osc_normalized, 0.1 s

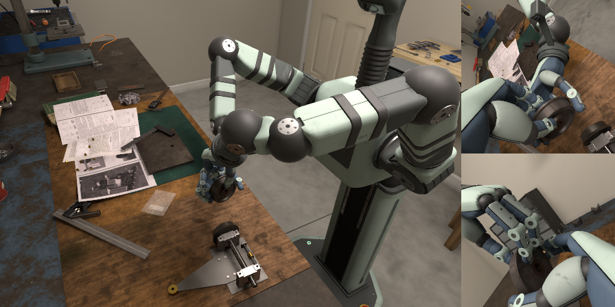R 500 71 1069, 2 100 0, 100 -2 0, 62, tips 12 5 104, 20 82 105, 4 76 105, -8 36 47. L 503 72 1097, 0 4 -100, -6 100 4, 10, tips 16 -32 104, 19 -55 104, 2 -53 102, -9 -34 55. Base. Camera 711 519 1544, -36 -71 -60, -90 45 0

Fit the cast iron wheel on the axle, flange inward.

[0.000, 0.000, 0.000, 0.000, 0.000, 0.000, -1.00, -0.005, -0.017, 0.000, 0.001, 0.006, 0.000, 0.000, 0.030, 0.000, 0.000, -0.013, 0.006, 0.000, 0.000, 0.000, 0.000, 0.000, 0.000, 0.99, 0.000, 0.000, 0.000, 0.000, 0.000, 0.000, 0.000, 0.000, 0.000, 0.000, 0.000, 0.000, 0.000, 0.000, 0.000]
